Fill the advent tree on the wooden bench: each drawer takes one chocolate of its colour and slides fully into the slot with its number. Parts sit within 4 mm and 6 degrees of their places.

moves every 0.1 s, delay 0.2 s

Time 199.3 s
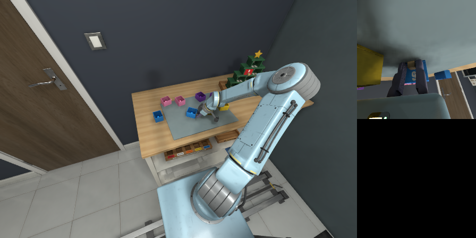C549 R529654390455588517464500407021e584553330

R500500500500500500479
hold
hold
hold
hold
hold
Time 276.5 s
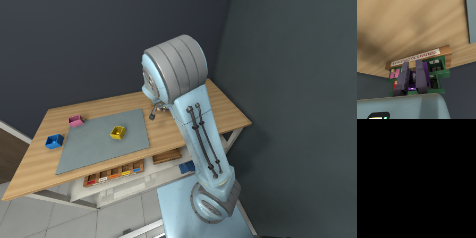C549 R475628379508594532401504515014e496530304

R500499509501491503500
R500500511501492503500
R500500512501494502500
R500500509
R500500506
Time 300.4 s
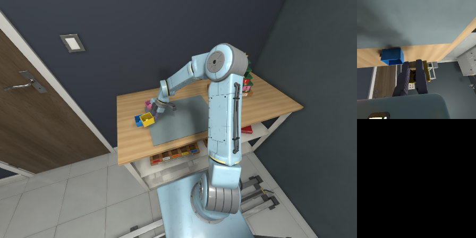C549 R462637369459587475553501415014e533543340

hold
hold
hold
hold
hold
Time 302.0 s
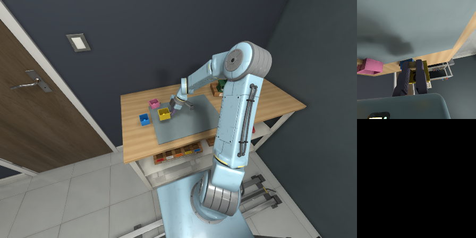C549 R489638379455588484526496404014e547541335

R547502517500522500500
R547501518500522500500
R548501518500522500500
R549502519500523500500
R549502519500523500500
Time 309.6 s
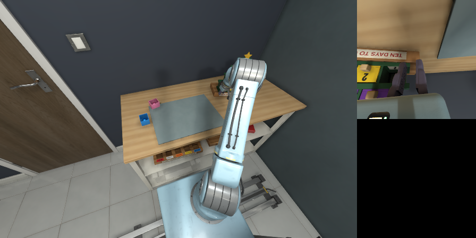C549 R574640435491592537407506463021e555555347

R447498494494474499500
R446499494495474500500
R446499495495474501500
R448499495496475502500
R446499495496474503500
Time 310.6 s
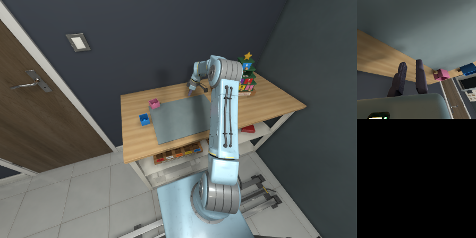C549 R513638428471596500484495401021e539559354

R446500494499475508500
R446500494500476509500
R447501495500477510500
R450502495500481509500
R454504495500486506500
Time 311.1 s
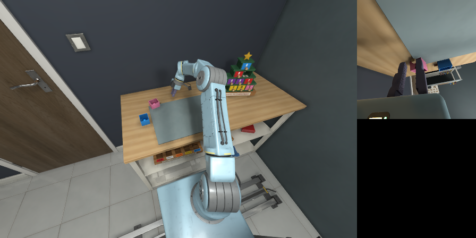C549 R484638425462591482532495405021e529569360

R467507496500492504500
R483510498
R496508500500500501500
R499504500
hold
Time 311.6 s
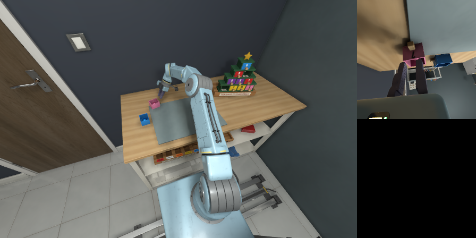C549 R465640423459587473553499415021e520579365

hold
hold
R500506499501500500500
R500513498502500499500
R499520497
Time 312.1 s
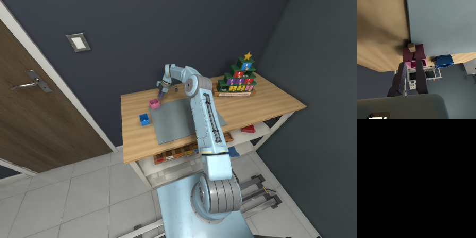C549 R464642423458587473553499415021e519579365

R498522498
R499520499
R499515499
R499508500
R498504501
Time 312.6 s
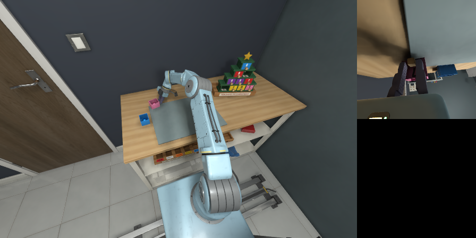C549 R463651422459588475553500415021e520582366

hold
R500500501
R500500501500500500479
R500500500
hold
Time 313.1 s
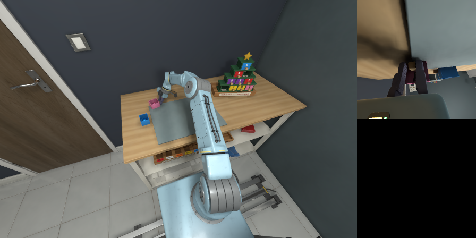C549 R463653422459588475553500415021e519583366

hold
hold
hold
R500495500
R500489500
R500480500
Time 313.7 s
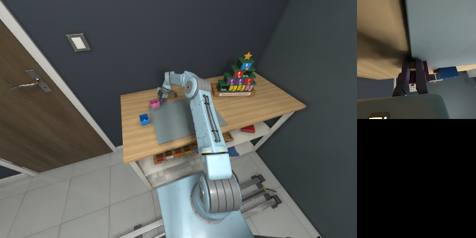C549 R463653422459588475553500415014e519583366

R503475500500501500500
R513479500499503499500
R525487500497506498500
R529494500497509498500
R526497499498510499500
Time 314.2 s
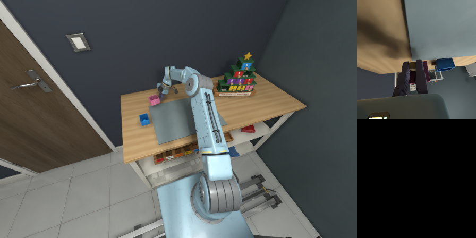C549 R465644422459588475551500414014e521578364

R522498500499510499500e513486493
R520499500499509499500e511487493
R517499500500509500500
R518500500500509500500
R518499500500509500500
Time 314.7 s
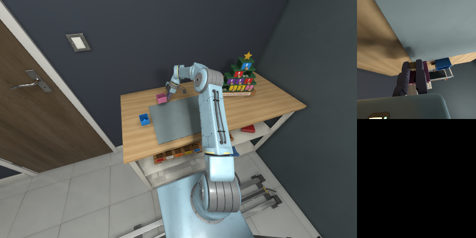C549 R478642422457588479535495406014e529570361

R518499500500509500500
R518499500500510500500
R518500499500510500500
R518500499501509500500
R519499500501510500500
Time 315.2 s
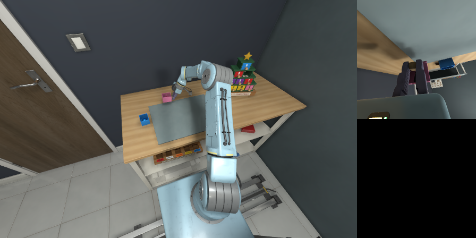C549 R488642422454588487518495402014e536565358

R519499500500510500500
R520499500500510500500
R521500500500511500500
R521500500500511500500
R521499500500511499500
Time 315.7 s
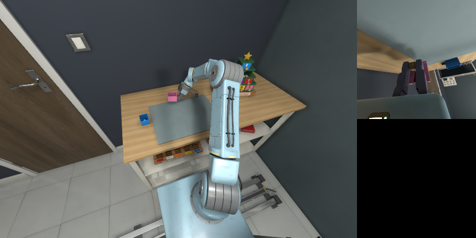C549 R498642422453588497499496400014e542560354

R522499499500511499500
R523500500500512500500
R523500500500512500500
R524500500500512500500
R524499499500512500500
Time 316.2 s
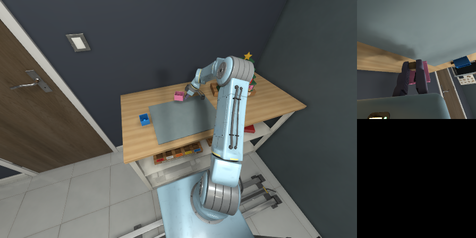C549 R510641422454588507478496403014e547555349

R525500499500513500500
R525500500500513500500
R527500500500514500500
R526499500500514500500
R527500500500515500500
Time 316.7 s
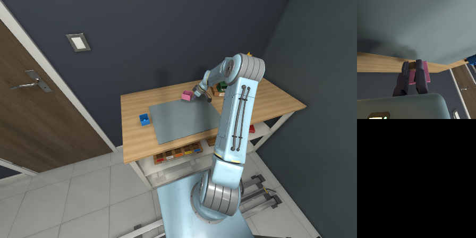C549 R522642422456588517458496410014e552552345

R529500500500515500500
R529500499500515500500
R530500500500516500500
R531500500500516500500
R532500500500516500500
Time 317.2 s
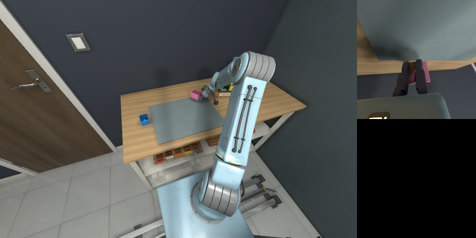C549 R539641422463588529432496426014e556549341

R534500500501518500500
R534500500501518500500e501497496
R536500500500519499500
R537499501501520499500
R541500501501522499500
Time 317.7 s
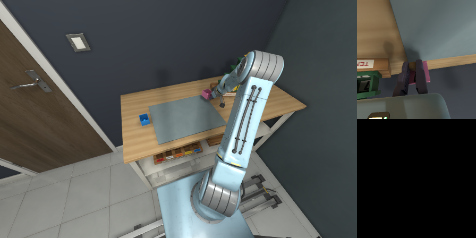C549 R556641422474588540413496452014e558547338

R545500501502522498500
R545500503501519497500
R542500505501515497500
R528500511500509498500
R513500515
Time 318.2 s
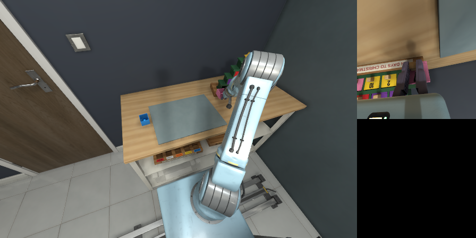C549 R579641422493587548401499488014e559547338

R503500513
R501500507
R500499503
R499500502
hold
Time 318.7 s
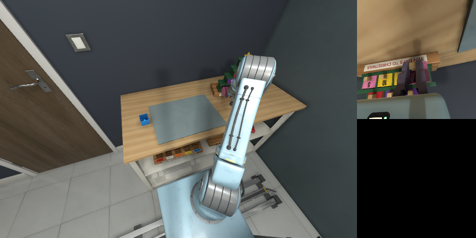C549 R587641428498588548400500496014e559551342

R500500501
hold
R500500500
hold
hold
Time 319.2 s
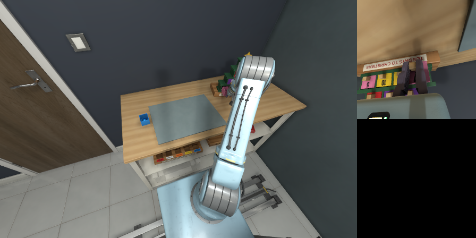C549 R587641429498588548400500496014e559551343

hold
R500500502500501500500
R500501505
R499501506
R499500506501501500500
R500500506
R500501506
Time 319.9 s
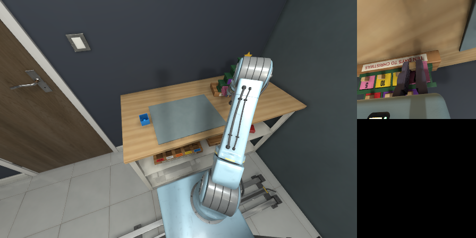C549 R586641430499587548400500497014e558552344

R500500505
R500499503
hold
R500500500
hold
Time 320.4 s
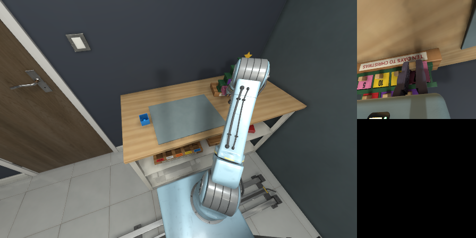C549 R586642433499587549400500497014e558554346

R500500501
R500500505
R500500510
R499500516
R499500520
R499500521
R500500519
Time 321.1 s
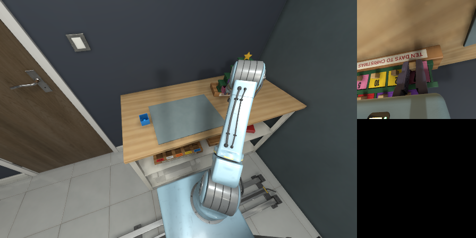C549 R586642438499587549400500497014e557557348

R499500515
R499500512
R500499508
R501500505
R500500502
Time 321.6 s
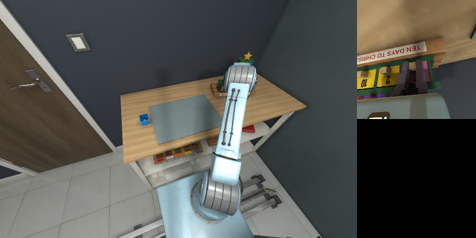C549 R586641447499587549400500497014e556564354

hold
hold
R500500500
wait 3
R500500500500500500510
R500500500500500500507
hold
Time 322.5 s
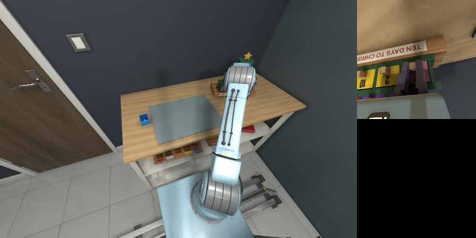C549 R586642447499587549400500497014e556565354

hold
hold
R499500501
R498499500
R498499497
R500498490
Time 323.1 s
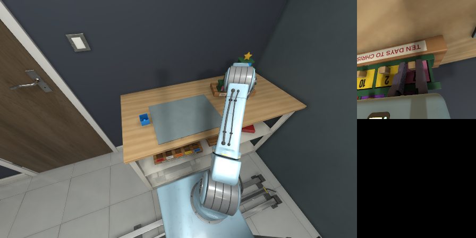C549 R586642447499587549400500497021e556565355

R500498481
R494497475499502501500
R478497476497505503500
R462498480496510505500
R453499482493518507500
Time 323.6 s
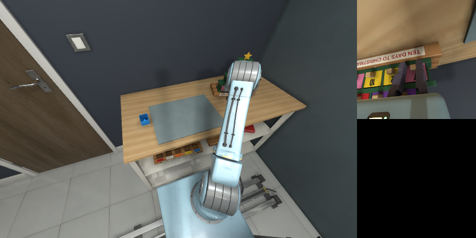C549 R583641439499588548400499500021e555558350

R452498483491523508500
R450499484490527509500
R452499485490528508500
R452499486490528507500
R450499486490529506500
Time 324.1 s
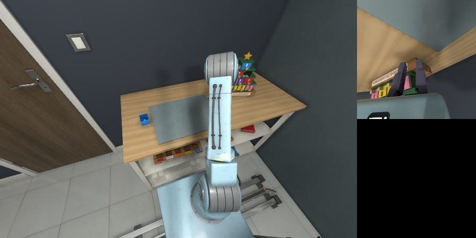C549 R561640430502593537406488533021e533551347

R450499485491529505500
R450499485491529504500
R450498485491530503500
R450499486491530501500e453515493
R451499486492529500500e455517493
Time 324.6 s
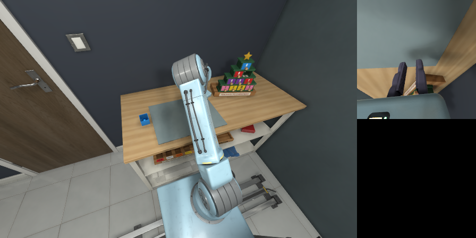C549 R532639421506598517442490581021e507552344

R451499486492529499500
R451499486493530498500
R451500486493530497500
R451499486493529497500
R452499486493529496500
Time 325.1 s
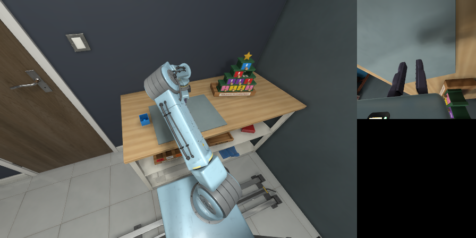C549 R506638413511599498494503600021e484561340

R451500486494529494500
R450500485494529493500
R452500485494528492500
R452500486494529491500
R451500486494529490500
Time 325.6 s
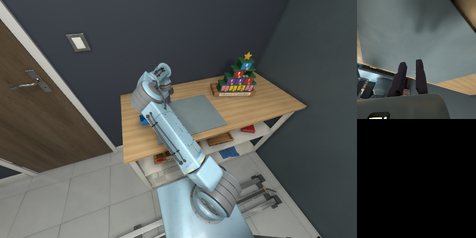C549 R479638405515596478547512587021e470572337

R451500485495528489500
R451501485495526488500
R451502486495524488500
R455502487496518491500
R461504488498512495500
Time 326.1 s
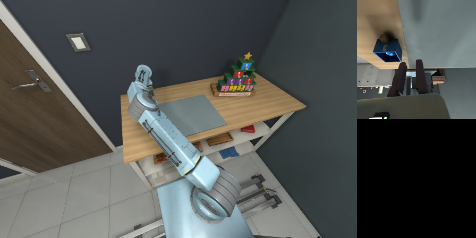C549 R453638398519590460586505551021e463585339

R477508493499506498500e503509506
R491511497e503503505
R498506500
R499502500500500500500
hold
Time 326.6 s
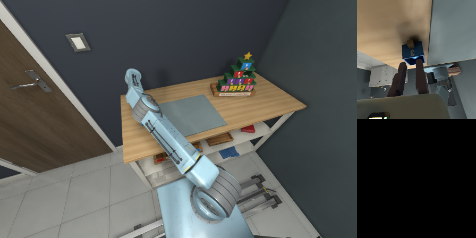C549 R439641393519587454593499537021e463593343

hold
hold
R501507499500500501500
R502515498501500502500
R502523498
R502526498
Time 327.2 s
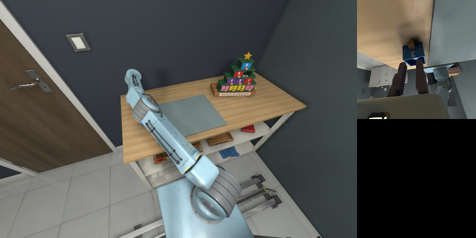C549 R439643393518587454593500537021e463594343

R502524499
R500517498
R499509498
R499504499
R499501500
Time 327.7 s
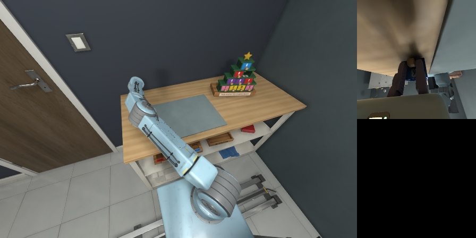C549 R440654392517588455593501537021e459598340

hold
hold
R500500500500500500479
hold
hold
hold
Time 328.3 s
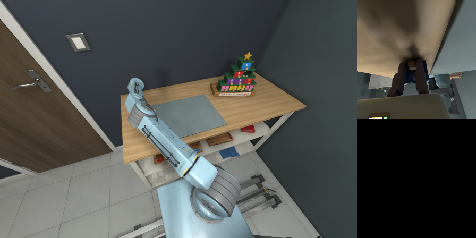C549 R439655392517588455593501537020e459598340

hold
hold
R500496500
R500490500
R500482500500500501500
R500477500500499502500
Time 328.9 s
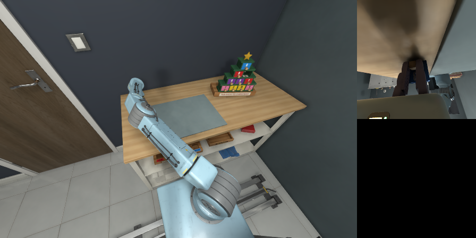C549 R439655392517588455593500537014e459598339

R503479500499497503500
R506484500499495503500
R509489501499494502500
R509493501499493501500
R510496501499493500500
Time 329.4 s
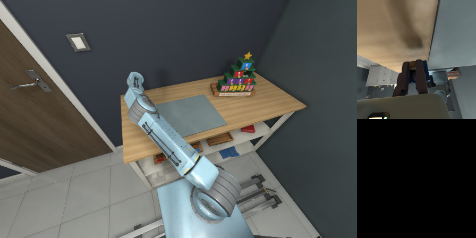C549 R441645392516588455591504541014e461591339

R511496501499493500500
R511496501499492500500
R511496501500492500500
R511496501500493499500
R511496501500493499500
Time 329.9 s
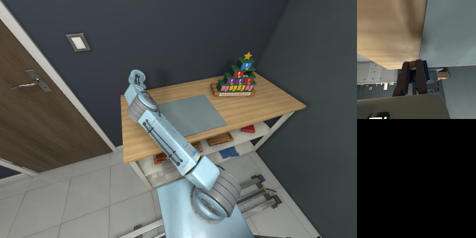C549 R446642393521588457585506553014e462587339

R511497502500492500500
R511496501500492500500
R512497501500492500500
R512497501499492500500
R512496501500493500500
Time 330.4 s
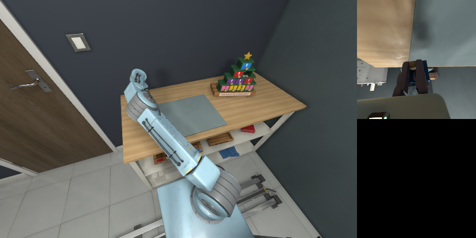C549 R452640393527588460576505564014e462583337

R512497502500493500500
R512497501500492500500
R512497502500492499500
R512496501500492500500
R512497501500492500500
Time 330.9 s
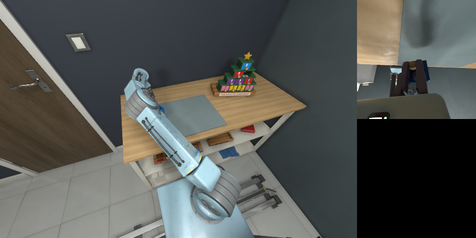C549 R459639394532588464566506575014e463579335

R511497501500492500500
R511497502500492500500
R512497501500493500500
R512497501500493500500
R512497501500492500500
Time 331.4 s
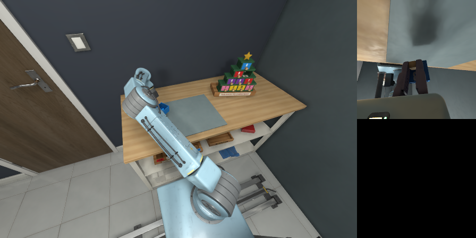C549 R465637395537588470554506584014e463575333

R513496502501491499500
R514496502502491499500
R515496502502491499500
R515496501502493499500
R514496501502496499500
